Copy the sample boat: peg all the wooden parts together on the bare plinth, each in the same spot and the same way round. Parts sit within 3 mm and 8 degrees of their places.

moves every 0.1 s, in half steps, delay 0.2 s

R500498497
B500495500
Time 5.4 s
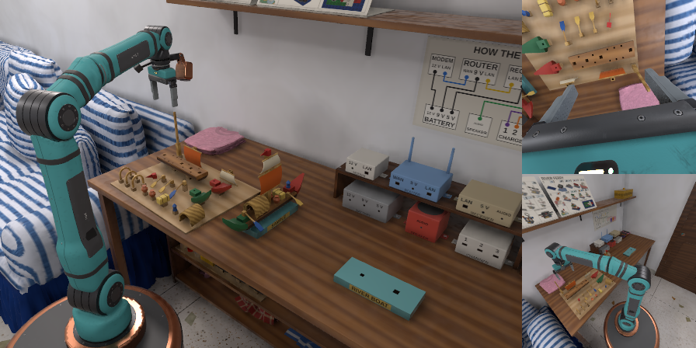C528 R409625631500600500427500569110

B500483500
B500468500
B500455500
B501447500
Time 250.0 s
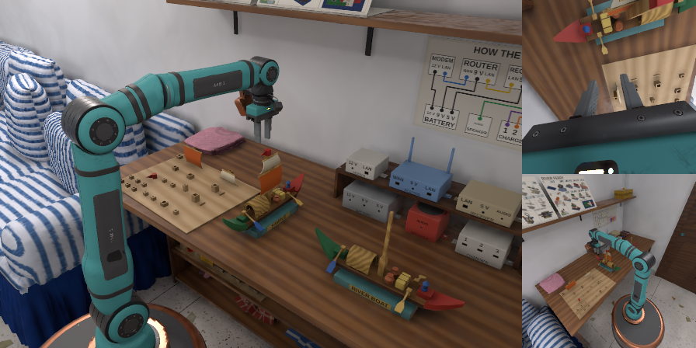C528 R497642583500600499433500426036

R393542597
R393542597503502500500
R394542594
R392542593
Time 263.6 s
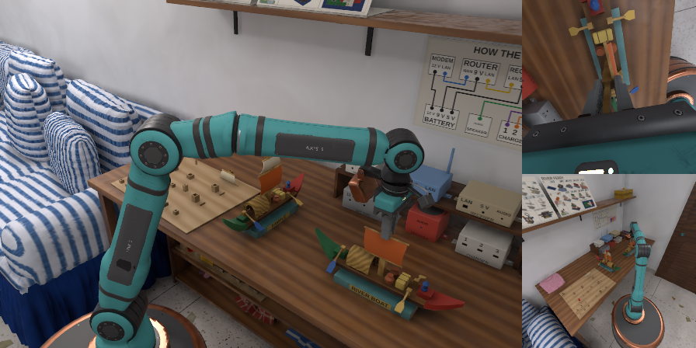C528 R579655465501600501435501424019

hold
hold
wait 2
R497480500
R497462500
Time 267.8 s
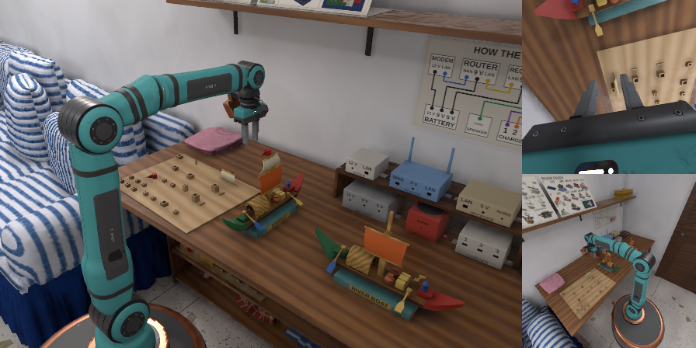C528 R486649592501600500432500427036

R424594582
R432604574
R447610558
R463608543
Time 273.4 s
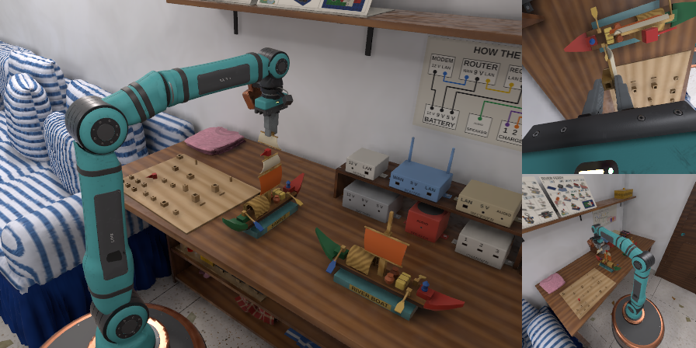C528 R511631569499600501432500426019

R595454397
R593458394
R590462388
R587468385
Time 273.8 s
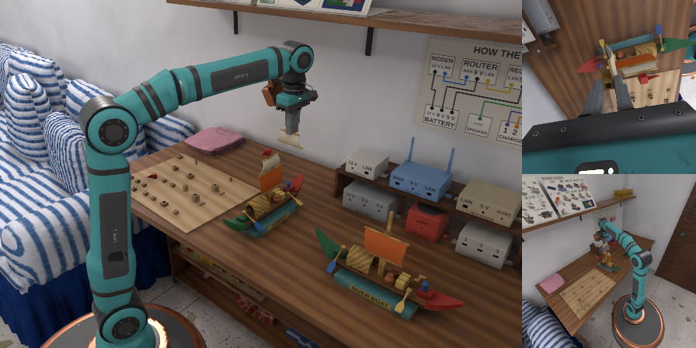C528 R527623553499600500433499426019

R581474381499498499500
R577480376
R571486373
R569488371
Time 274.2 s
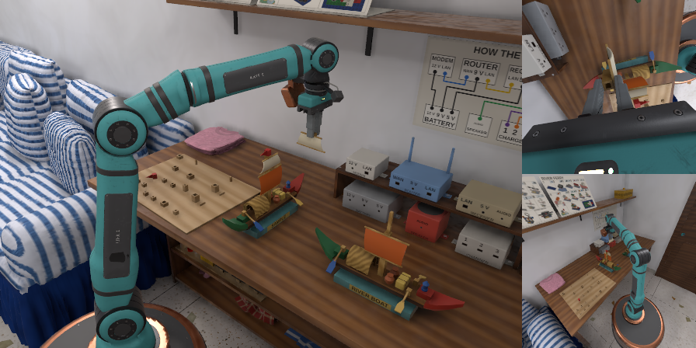C528 R541619534499600500433500425019

R565492369497500500500
R564496368497498500500
R561498367
R562498368
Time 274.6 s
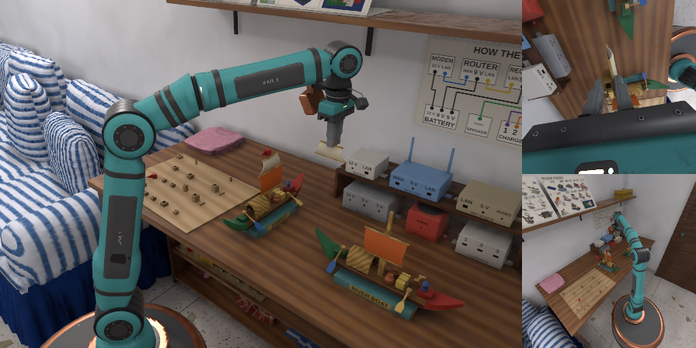C528 R552618513499600500434499425019

R561498366
R562498368
R564494370
R566494373497498500500
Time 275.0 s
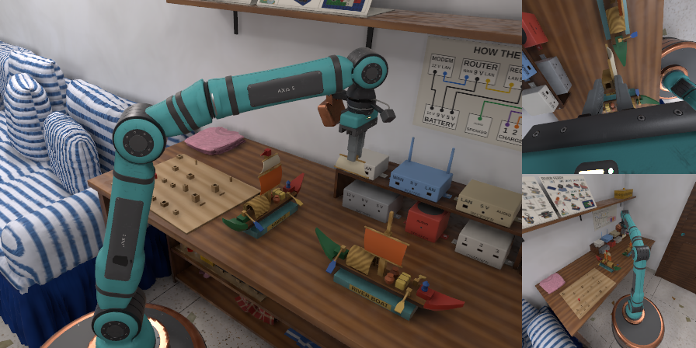C528 R563618492499600500434499425019

R567496380
R564502391
R552514413
R536522437
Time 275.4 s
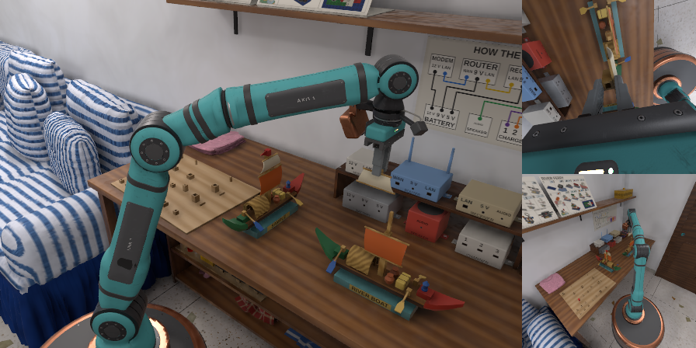C528 R574617472498600499435498424019

R520524465
R507522484
hold
R499506498
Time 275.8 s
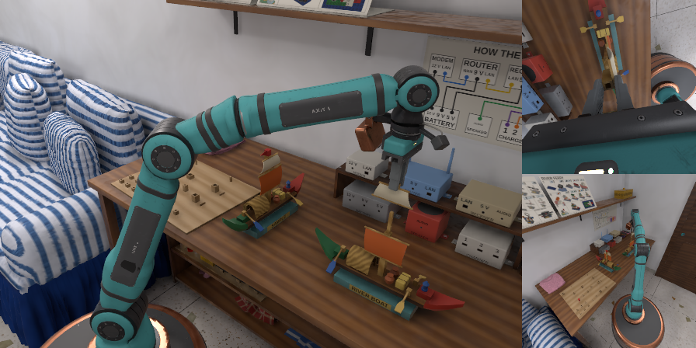C528 R579621464498600499435498424019

hold
hold
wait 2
R496496501
R494496502
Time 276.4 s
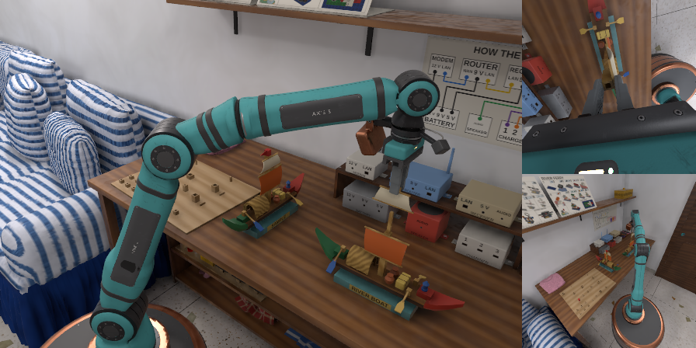C528 R579622464499600499435498424019

hold
hold
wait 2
R497510500
R496522501
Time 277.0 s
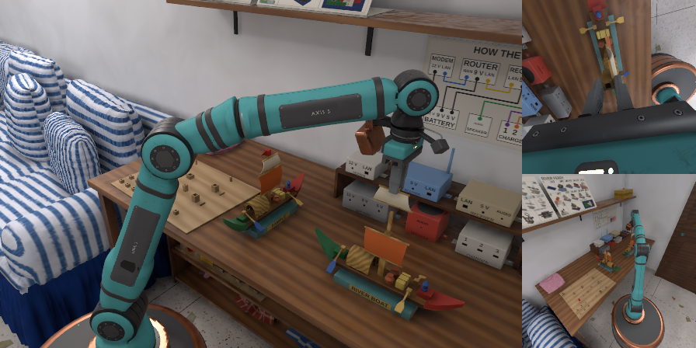C528 R579622464499600499435498424019

R496526501
R496520501
R498514501
R497510500
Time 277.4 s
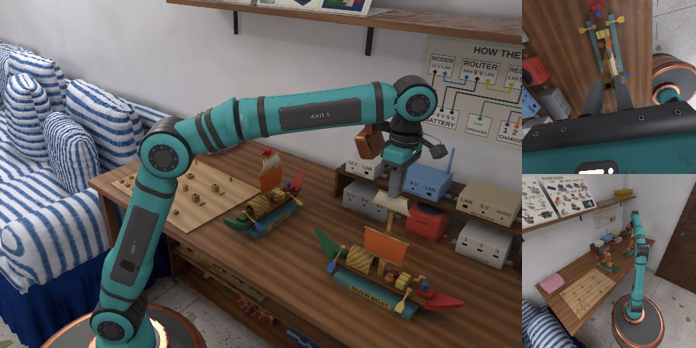C528 R579626464499600498435498424019

R497510500
R497508500
R497506500
hold
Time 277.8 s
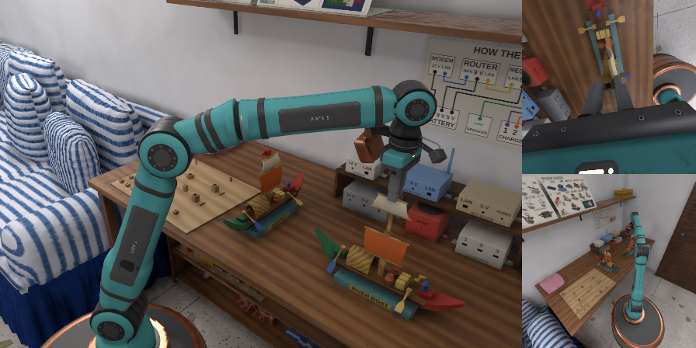C528 R579628464499600499435498424019

hold
hold
R497512500
R497530500
R497550500
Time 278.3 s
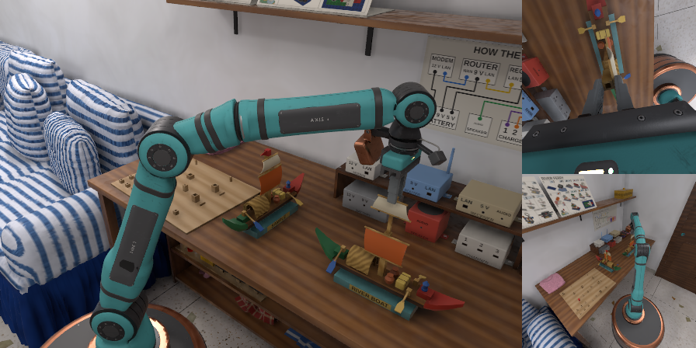C528 R579629464499600499435498424019

R496560501
R496560501
R497550500
R497536500
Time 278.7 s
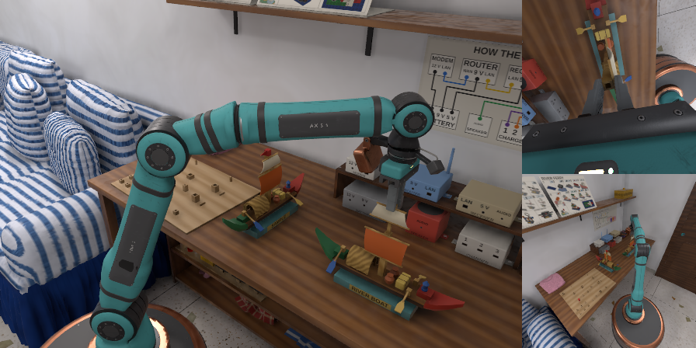C528 R579637465499600498435498424019

R497522500
hold
hold
hold
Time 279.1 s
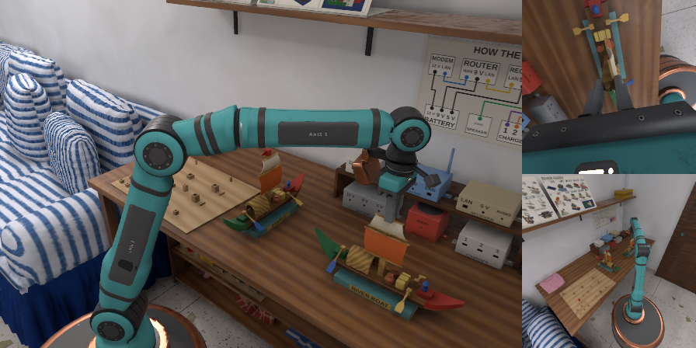C528 R579643465499600498435498424019

R497502500500500500510
R497502500500500500509
hold
R497496500
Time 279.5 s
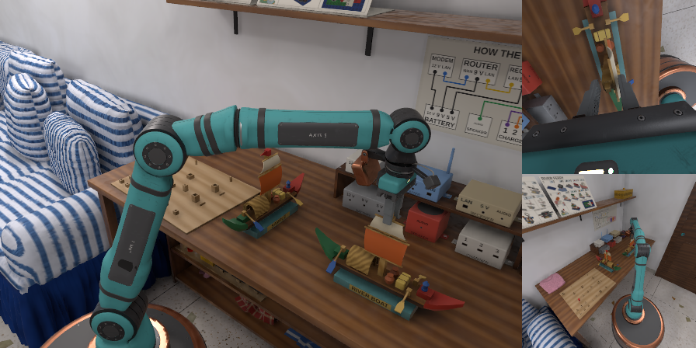C528 R579644465499600499435498424028

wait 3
R497496500
hold
hold
R497486500
R497476500
R497462500
R496456501
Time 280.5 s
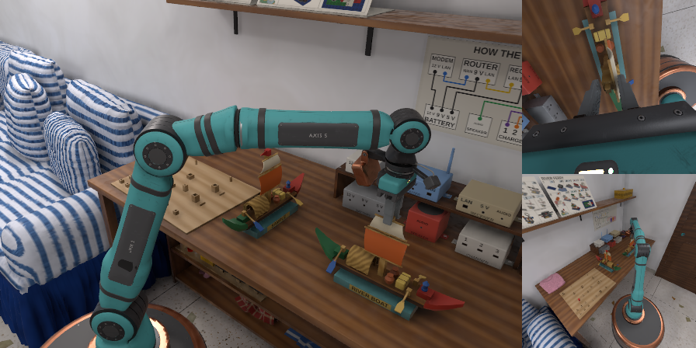C528 R579643465499600499435498424028

R485452510500498500500
R469456522500496500500
R441468542500490500500
R418484561499486498500
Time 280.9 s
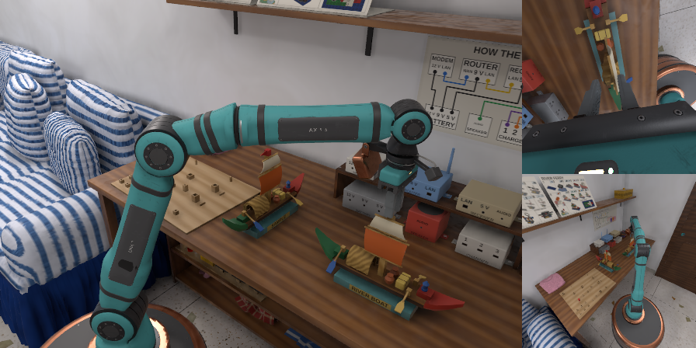C528 R578637465498600499435498424028

R398502574502482499500
R387514579502482499500
R381522578502480499500
R381526577500480500500
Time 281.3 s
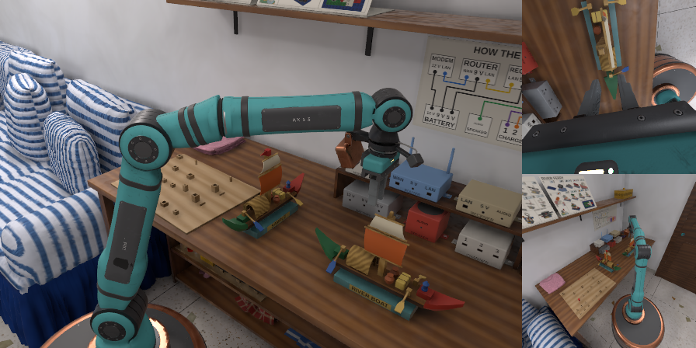C528 R565635475499600498441498419028

R378526576500480500500
R378528576501482502500
R377528574501482502500
R376528573503480501500
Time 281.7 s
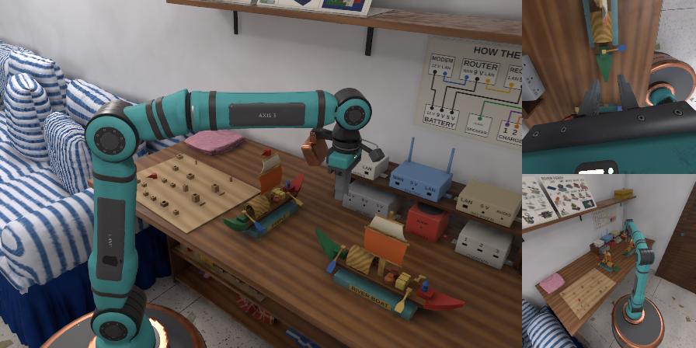C528 R547639487500600498450498413028

R375528572502480499500
R375526572502480499500
R374526572500480500500
R375528574501480502500
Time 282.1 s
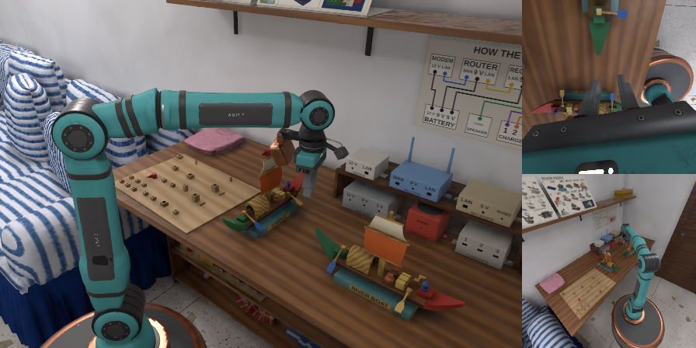C528 R527644499500600499460499408028

R377528575501480502500
R378528575503482501500
R378528577503482501500
R379528579502480501500
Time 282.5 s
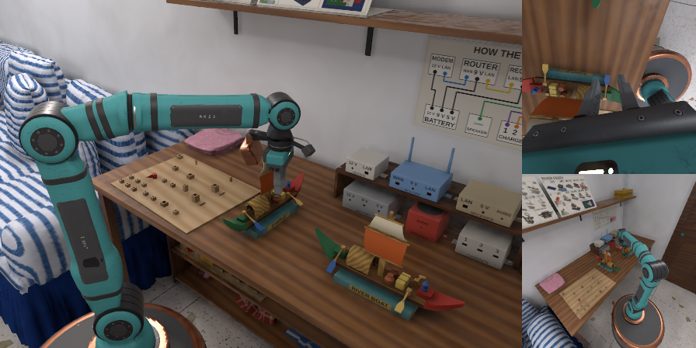C528 R508649511500600498470498404028

R381528582502480499500
R384528583502480500500
R385528587502480502500
R388528589502480502500
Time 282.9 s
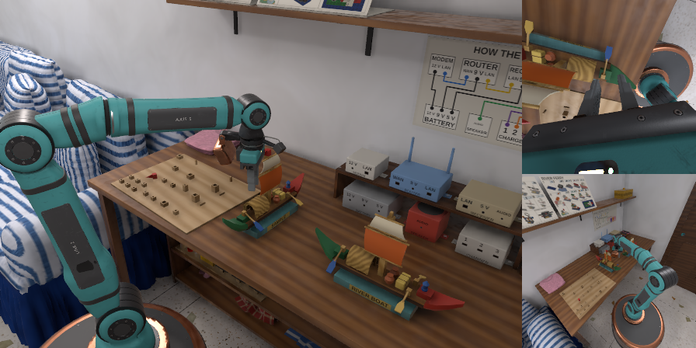C528 R489654524500600499481499402028

R390528591502480502500
R393528594502480502500
R395528596502480502500
R396528599502480502500
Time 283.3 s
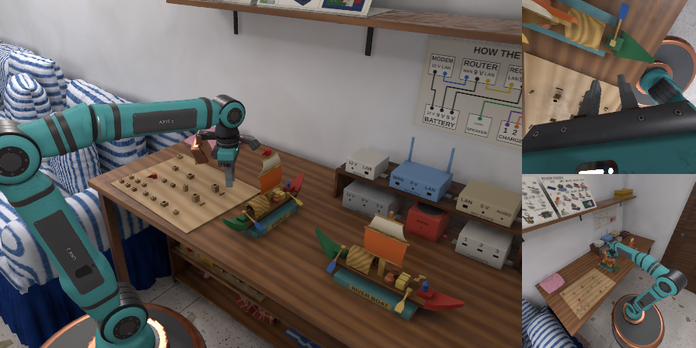C528 R471659538501600499492499400028

R398528602502480502500
R399528603502482502500
R400528604502482502500
R402528606502480500500
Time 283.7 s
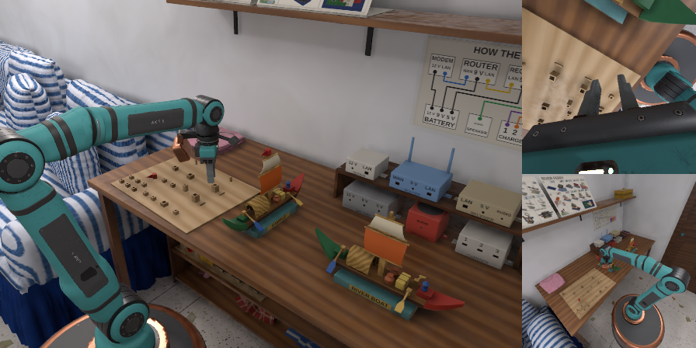C528 R455664554500600499503499400028

R403528608502480500500
R404528608502480502500
R404528609502480502500
R403528609502480502500
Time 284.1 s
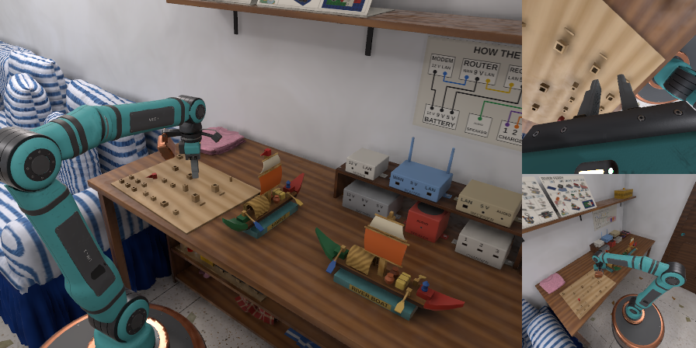C528 R439669571501600499513499401028

R401528608502480502500
R402528606502480502500
R401528606501482502500
R400528604502482501500
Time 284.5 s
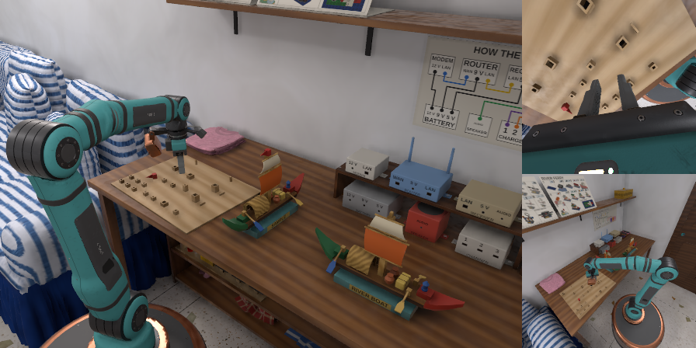C528 R424674588501600499524499403028

R399530604502480501500
R399532600502480501500
R401538595501482503500
R410544583501484503500
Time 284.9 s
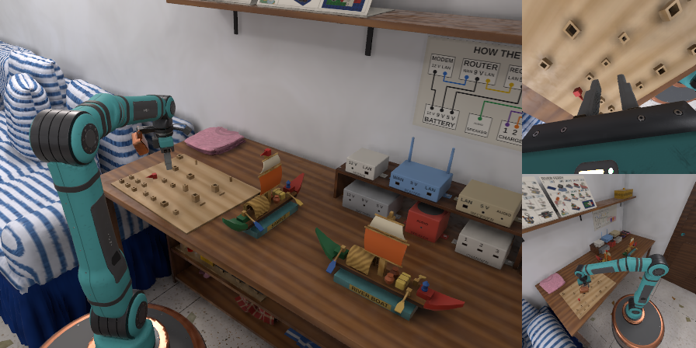C528 R408679604501600499534499406028

R428548565501486503500
R449548546
R471540524
R486530511502498501500
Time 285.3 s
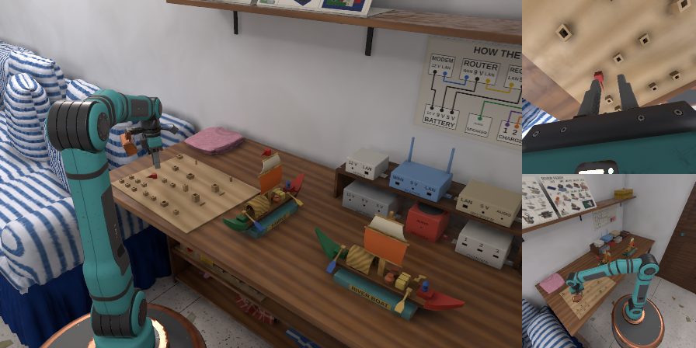C528 R395686617500600499543499410028

R495518502
hold
R500502500
hold
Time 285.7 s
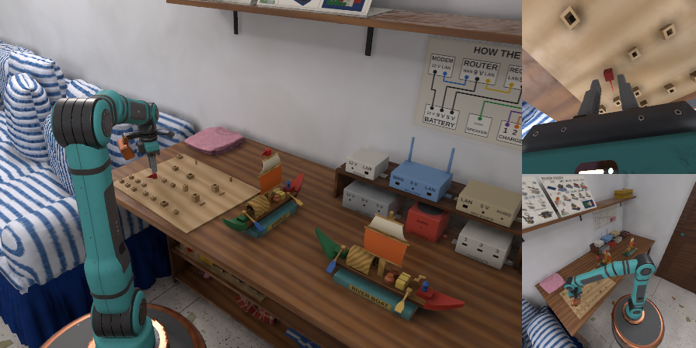C528 R392691619500600500544500410028

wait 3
R502496496
R504498495
hold
R502498496
